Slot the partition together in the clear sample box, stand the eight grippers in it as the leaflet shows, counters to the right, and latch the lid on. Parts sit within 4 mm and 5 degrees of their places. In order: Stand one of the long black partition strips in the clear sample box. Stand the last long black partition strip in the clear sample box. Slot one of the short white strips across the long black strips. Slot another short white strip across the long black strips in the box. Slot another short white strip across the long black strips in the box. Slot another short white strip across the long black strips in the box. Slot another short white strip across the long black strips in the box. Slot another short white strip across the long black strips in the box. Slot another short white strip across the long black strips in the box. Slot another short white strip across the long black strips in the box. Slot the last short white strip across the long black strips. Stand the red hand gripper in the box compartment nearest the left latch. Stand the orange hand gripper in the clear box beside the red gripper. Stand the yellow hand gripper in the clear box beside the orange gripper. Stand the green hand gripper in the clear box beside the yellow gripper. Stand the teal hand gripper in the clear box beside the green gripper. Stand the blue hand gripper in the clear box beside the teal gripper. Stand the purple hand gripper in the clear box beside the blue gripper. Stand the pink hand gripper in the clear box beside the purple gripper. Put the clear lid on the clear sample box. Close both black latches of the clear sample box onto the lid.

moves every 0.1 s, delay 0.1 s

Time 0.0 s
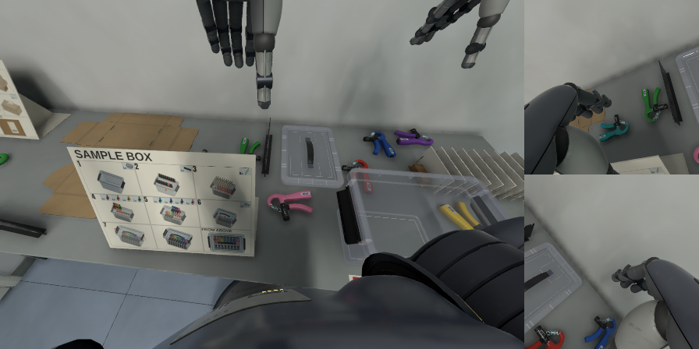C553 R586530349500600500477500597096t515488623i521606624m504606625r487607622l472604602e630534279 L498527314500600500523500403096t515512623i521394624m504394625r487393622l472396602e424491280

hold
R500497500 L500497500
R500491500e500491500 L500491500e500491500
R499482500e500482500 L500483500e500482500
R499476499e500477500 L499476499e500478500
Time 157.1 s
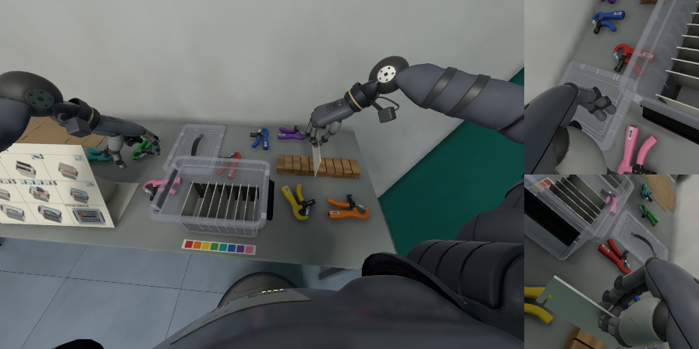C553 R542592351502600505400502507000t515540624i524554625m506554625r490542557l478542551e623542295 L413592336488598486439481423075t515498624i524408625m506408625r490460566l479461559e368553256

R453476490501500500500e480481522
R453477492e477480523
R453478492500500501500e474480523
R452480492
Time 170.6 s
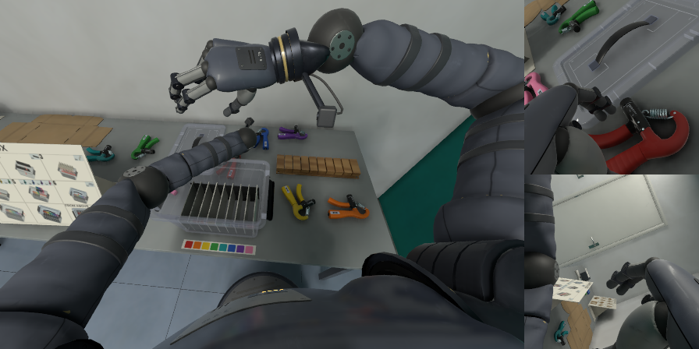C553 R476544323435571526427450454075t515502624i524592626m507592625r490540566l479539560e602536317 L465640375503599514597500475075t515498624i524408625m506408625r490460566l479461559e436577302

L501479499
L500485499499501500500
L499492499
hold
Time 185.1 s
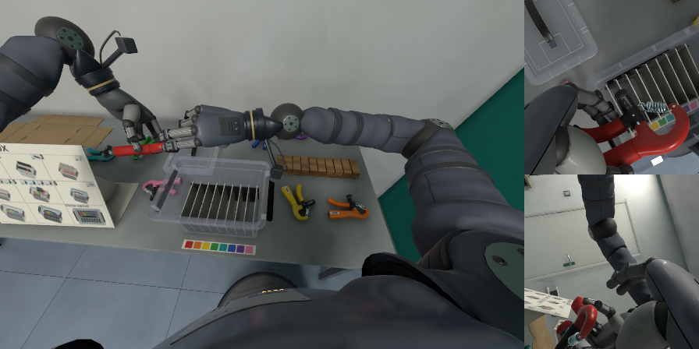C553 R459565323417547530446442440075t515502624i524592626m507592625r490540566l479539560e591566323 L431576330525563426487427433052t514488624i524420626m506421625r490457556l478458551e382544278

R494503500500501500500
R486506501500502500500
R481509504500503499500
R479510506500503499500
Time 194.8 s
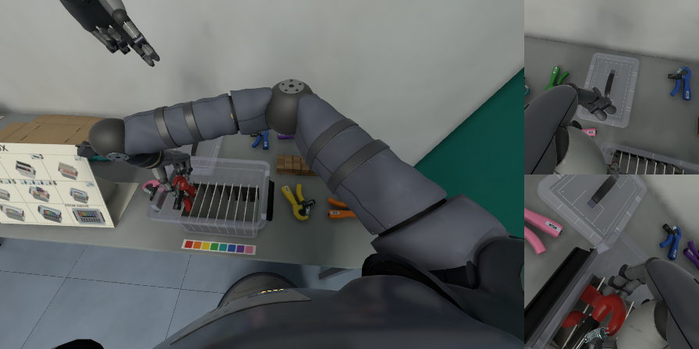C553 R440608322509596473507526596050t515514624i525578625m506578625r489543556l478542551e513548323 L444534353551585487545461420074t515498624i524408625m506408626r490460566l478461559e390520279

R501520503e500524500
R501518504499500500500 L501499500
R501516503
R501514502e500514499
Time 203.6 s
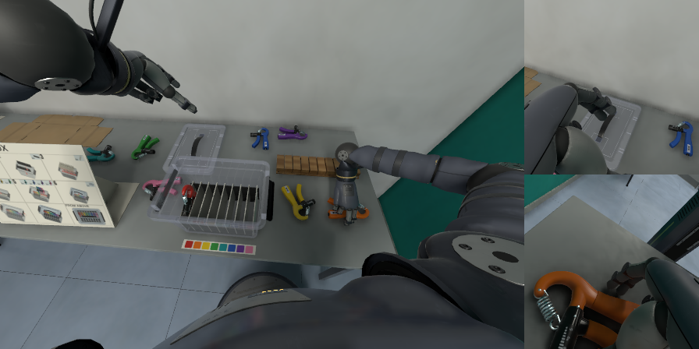C553 R578650321514599499493499400072t515503624i524590626m507591625r491540566l479539560e619571297 L459548338541582540561508422075t515498624i524408625m506408626r490460566l478461559e380524270

Rt500511500i500490500m500488500
Rt500497500i500489500m500488500
Rt500499500i500495500m500499500
Rt500507499i500499499m499498499r499500499l500500499
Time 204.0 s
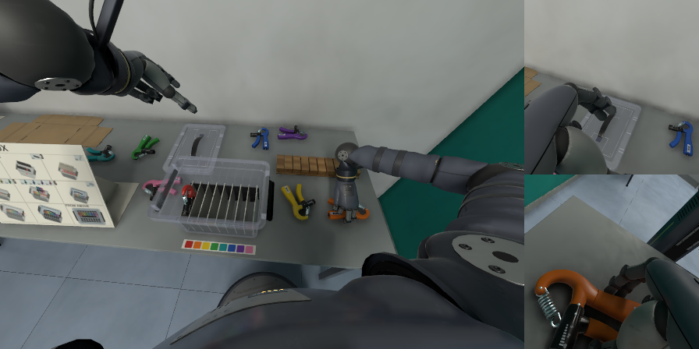C553 R578649321514599498493499400054t515511625i524579626m507580626r491540566l479539560e619571297 L459548338541582540561508422075t515498624i524408625m506408626r490460566l478461559e380524270

Rt501519498i500500499m499498498r500500497l500500497
R500499500t501523497i499497499m499494498
R500491500t501519498i499494500r500500497
R499482500t501519497i499489499m500488498r500500497l501500498e503490500
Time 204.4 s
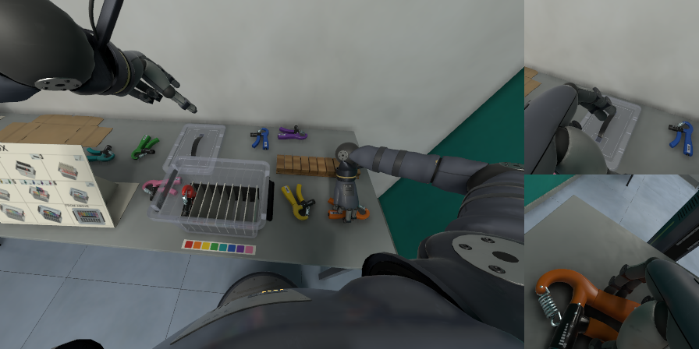C553 R578650321514599499493500400052t515514624i524579625m506581625r490540564l479540558e619571297 L459548338541582540561508422075t515498624i524408625m506408626r490460566l478461559e380524270

R492475503499503500500l501501498
R484471507497507500500r500500497l501501498
R475468511494512500500t500519497r500500497l500500498
R470465513492515499500
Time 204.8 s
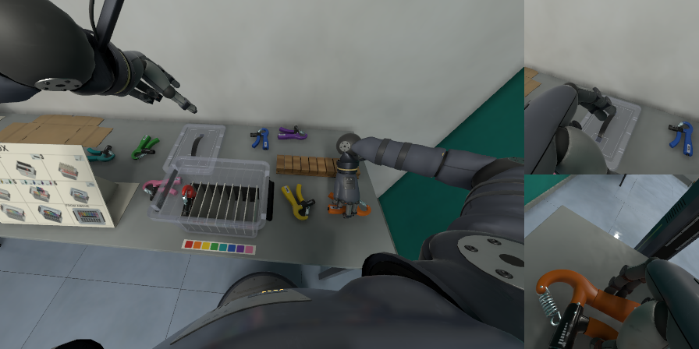C553 R573638323514599495486497401051t515514624i523578626m506580625r490540560l479540555e618568300 L459548338541582540561508422075t515498624i524408625m506408626r490460566l478461559e380524270

R469465514492517499500r500501497l500500498
R470466513492517500500
R471468512492517501500
R472470512492517501500r499501499l500501498
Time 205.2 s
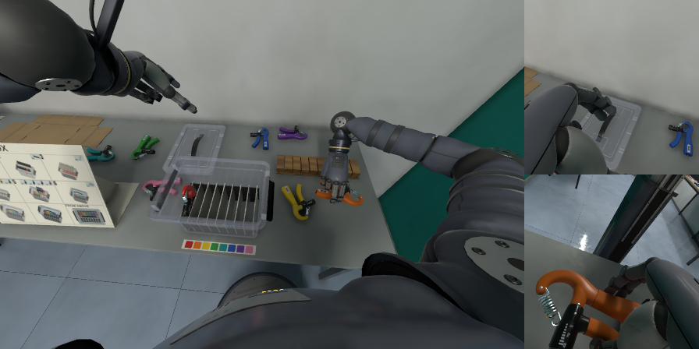C553 R562625328512598481464486408051t515514624i523578626m506580625r491541558l479540553e613569305 L459548338541582540562508422075t515498624i524408625m506408626r490460566l478461559e380524270

R473473512491516500500
R472475512491516500500e488497512
R472476511491516501500r500501499l500501499e489496511
R472477511491516501500
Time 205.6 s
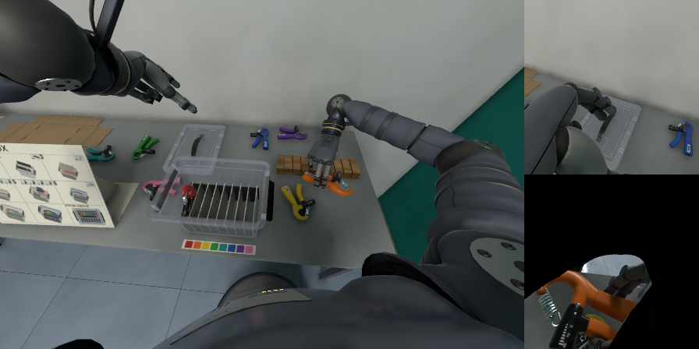C553 R549612332504594467443475422051t515514624i523578626m506580625r490542557l478541551e607568311 L459548338541582540562508422075t515498624i524408625m506408626r490460566l478461559e380524270

R471479511491516501500
R471481511491516502500
R471483511491517502500
R470485511491517501500
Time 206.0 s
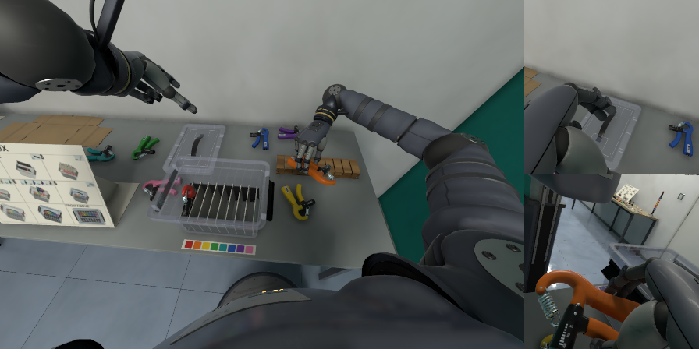C553 R536603337493588454427464442051t515514624i523578626m506580625r490542556l478542551e603568315 L459548338541582540561508422075t515498624i524408625m506408626r490460566l478461559e380524270

R469486510491516501500
R469487510490515502500e492501505
R468488510490515502500
R468488510490516501500
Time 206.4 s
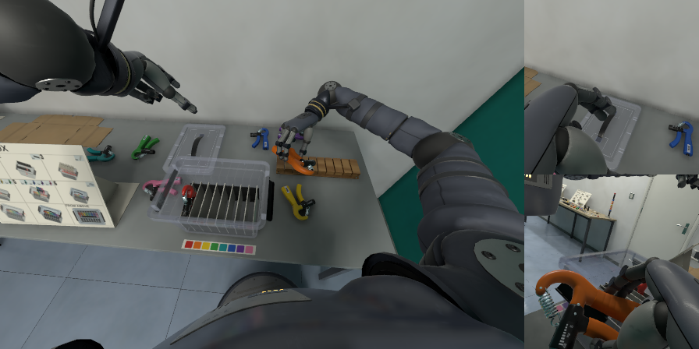C553 R520596342477579444416455471050t515514624i523578626m506580625r490542556l478542551e598569318 L459548338541582540561508422075t515498624i524408625m506408626r490460566l478461559e380524270

R467487510490516501500
R467486510490516502500
R467486509490515502500e491513501
R467486509490515501500e489518500
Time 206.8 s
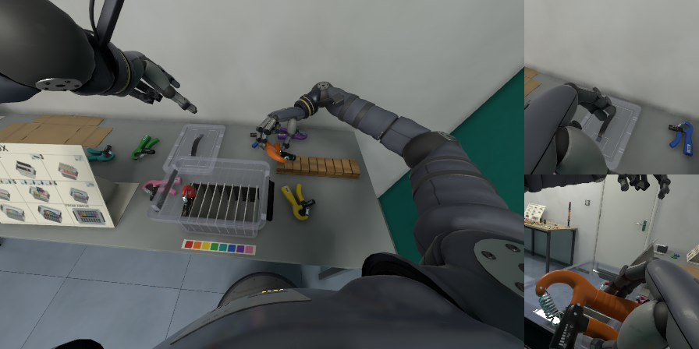C553 R507590346464571440413451495050t515514624i523578626m506580625r490542556l478542551e595571319 L459548338541582540562508422075t515498624i524408625m506408626r490460566l478461559e380524270

R465484510489515501500e489511502
R464483510489515502500
R462482509489515501500e488505504
R461481509489515501500e486507504
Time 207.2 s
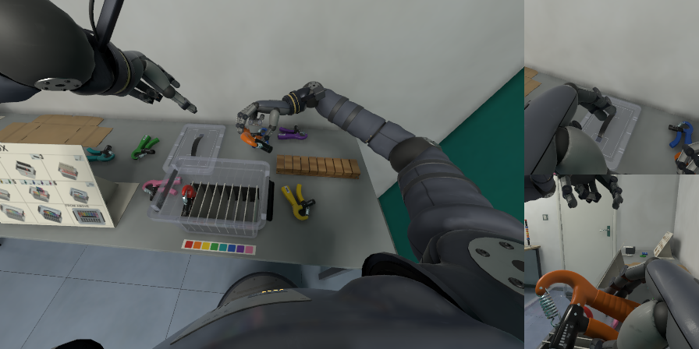C553 R491583350449560438416451522050t514514624i523578626m506580625r490542556l478542551e590576320 L459548338541582540562508422075t515498624i524408625m506408626r490460566l478461559e380524270

R461480510490514501500
R463481509490513501500
R471485507493510501500
R481491504496506500500
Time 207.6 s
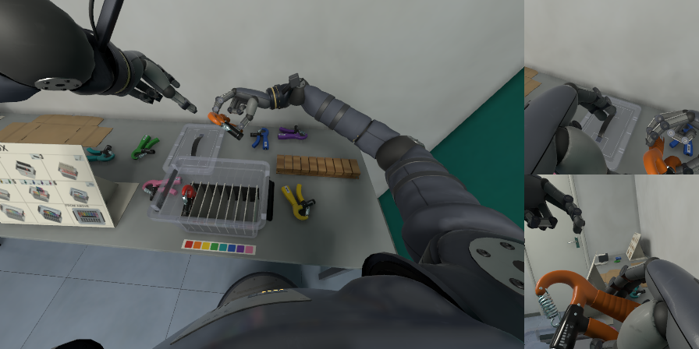C553 R474574355436549441423456547050t514513624i523578626m506580625r490542556l478542551e583577323 L459548338541582540562508422075t515498624i524408625m506408626r490460566l478461559e380524270

R491495502498503500500
hold
hold
hold
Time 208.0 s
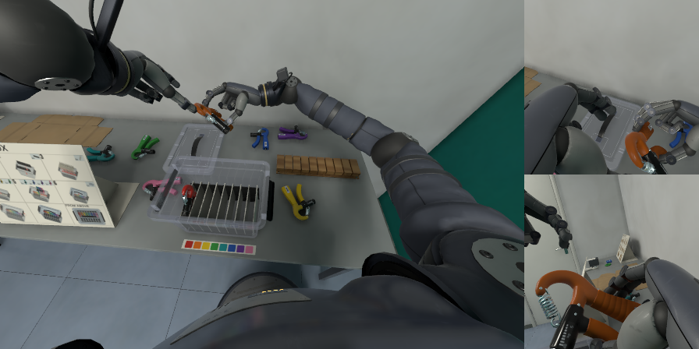C553 R468572356432547443426458553050t514513624i523578626m506580625r490542556l478542551e581576325 L459548338541582540561508421075t515498624i524408625m506408626r490460566l478461559e380524270

L502507503501500499500
L505515506502501498500
L508520509501502498500
L509520510501501498500
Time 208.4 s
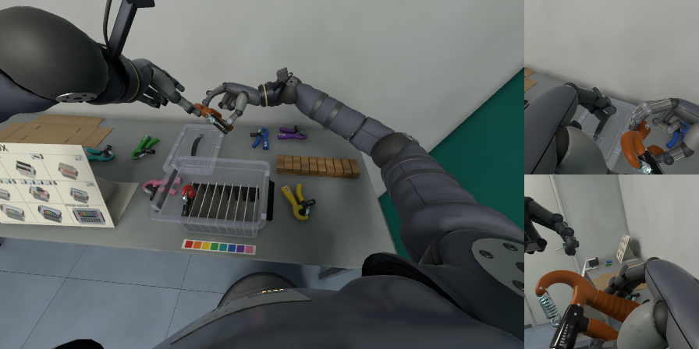C553 R469572356432547443426458553050t514513624i523578626m506580625r490542556l478542551e581576325 L460552340543580541561508421075t515498624i524408625m506408626r490460566l478461559e380526271

L509519510e505507510
L509517508e506505510
L508512506e506504509
L506509504e505503507
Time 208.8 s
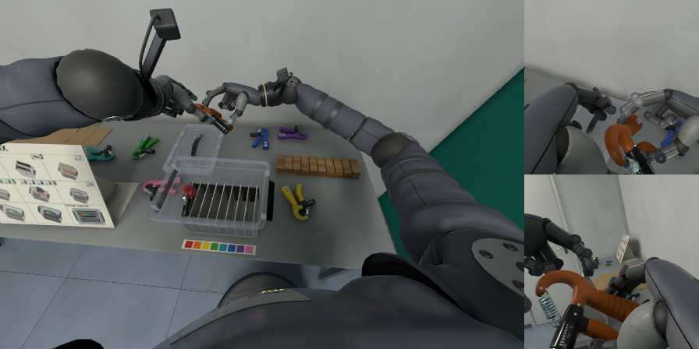C553 R469572356432547443426458553050t514513624i523578626m506580625r490542556l478542551e581576325 L464560345544580541560507421075t515498624i524408625m506408626r490460566l478461559e383530276

L502505502
hold
hold
hold
hold
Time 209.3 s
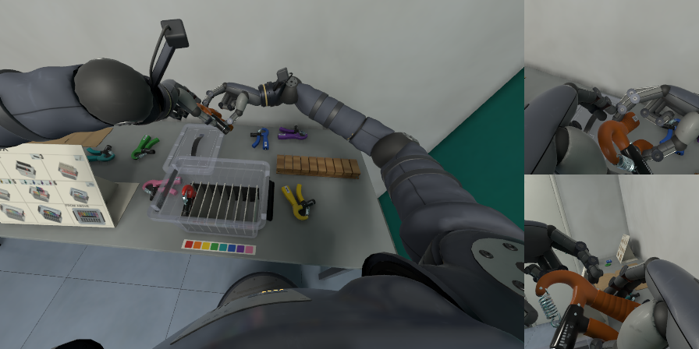C553 R469572356432547443426458553050t514513624i523578626m506580625r490542556l478542551e581576324 L465562345544579541561507421075t515498624i524408625m506408626r490460566l478461559e383530277

hold
Lt500491500i500508500m500508500
Lt500487500i500512500m500512500
Lt500487500i500512500m500512500
Lt500501500i500512500m500512500
Lm500512500
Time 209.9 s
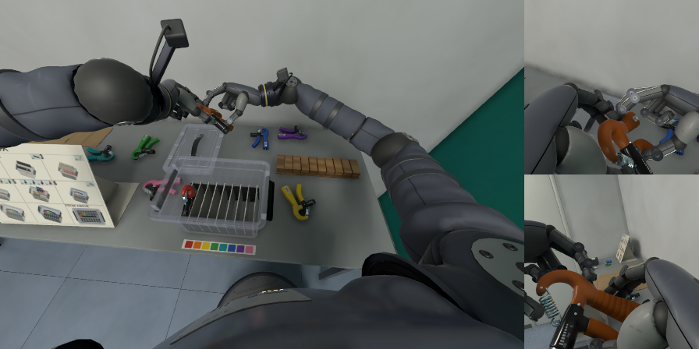C553 R469572356432547443426458553050t514514624i523578626m506580625r490542556l478542551e581576325 L465562345544579541561507421055t515490624i524420626m506420626r490460566l478461559e383530277

Lt501489500i500503500m500504499r500500499l500500499
Lt502473497i499504499m500504498r500500497l501500497
Rt503520497i499492498m500490498r500501500 Lt502464493i499508498m500507496
Lt502469494i499511498m500511496r500500497
